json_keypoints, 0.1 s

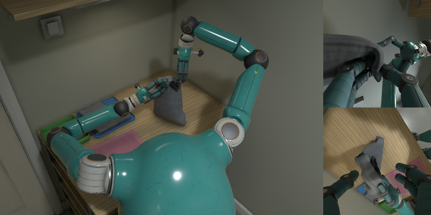R 471 -215 1112, 2 7 -100, -95 30 0, 71, tips 0 -45 145, 12 43 146, -12 43 146. L 484 -150 1066, 8 -92 38, -18 37 91, 0, tips 0 8 146, 12 -7 147, -12 -5 147. Base. Camera -436 239 1820, 68 -28 -67, -35 -94 4
{"right": {"points": [468.0, -223.9, 1231.6, 514.0, -228.9, 1112.0, 427.7, -201.4, 1111.9], "thumb": [0.0, -44.6, 145.1], "index": [11.5, 43.3, 146.5], "middle": [-11.5, 42.9, 146.4]}, "left": {"points": [474.9, -40.1, 1020.0, 482.5, -146.8, 1075.3, 486.1, -154.1, 1057.1], "thumb": [0.0, 7.6, 145.9], "index": [11.5, -7.4, 147.3], "middle": [-11.5, -5.5, 147.1]}, "base": [0.0, 0.0, 0.000]}

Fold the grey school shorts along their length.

{"right": {"points": [468.2, -227.4, 1238.4, 515.6, -230.5, 1119.1, 428.7, -202.7, 1118.8], "thumb": [0.0, -44.6, 145.0], "index": [11.5, 43.6, 146.7], "middle": [-11.5, 43.0, 146.3]}, "left": {"points": [469.8, -39.8, 1035.3, 486.1, -149.7, 1081.9, 489.0, -155.4, 1062.9], "thumb": [0.0, -18.2, 131.0], "index": [11.5, 13.9, 136.8], "middle": [-11.5, 14.6, 137.0]}}
